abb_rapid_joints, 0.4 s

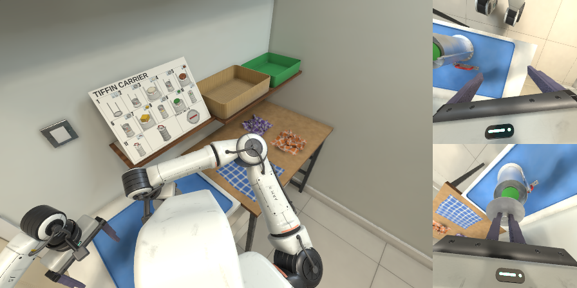R joints 127 15 -101 93 -77 98 -68, 475 -84 273, 31 -26 -91, 63 77 0, 21. L joints 112 40 -88 98 -70 103 -92, 441 181 238, 0 0 -100, -47 88 0, 128. Torso joints 281. Base. Camera 38 -4 900, 59 -43 -69, -62 -78 -5
T_ROB_R: MoveAbsJ [126.8,14.7,-100.6,92.6,-76.7,98.2,-68.1], vmax, fine, tool0;
T_ROB_R: g_MoveTo 20.6;
T_ROB_L: MoveAbsJ [112.3,40.1,-88.1,97.9,-70.3,103.2,-91.8], vmax, fine, tool0;
T_ROB_L: g_MoveTo 128.0;
Set_torso [280.8];
Set_base [0.0,0.0,0.0];

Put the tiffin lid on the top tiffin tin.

T_ROB_R: MoveAbsJ [127.8,10.7,-101.0,90.9,-74.6,98.3,-63.2], vmax, fine, tool0;
T_ROB_R: g_MoveTo 15.8;
T_ROB_L: MoveAbsJ [112.2,40.1,-88.1,97.9,-70.3,103.1,-91.8], vmax, fine, tool0;
